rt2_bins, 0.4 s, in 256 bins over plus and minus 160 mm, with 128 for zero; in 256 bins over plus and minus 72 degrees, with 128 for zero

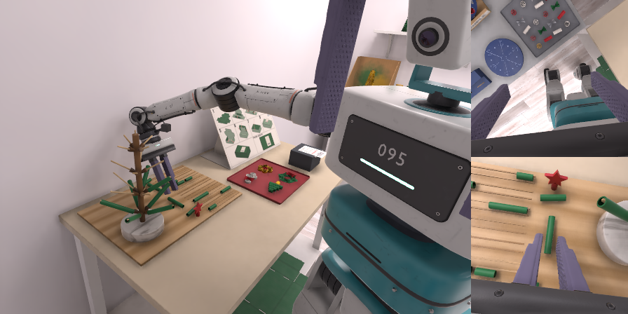R 371 -555 58, -24 44 -86, 87 48 0, 22. L 352 122 502, 0 0 -100, 0 -100 0, 128. Base. Camera 544 249 581, -41 -80 -43, -91 42 8

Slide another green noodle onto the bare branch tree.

0 128 129 116 128 128 128 211 128 128 128 128 128 128 0 128 128 128
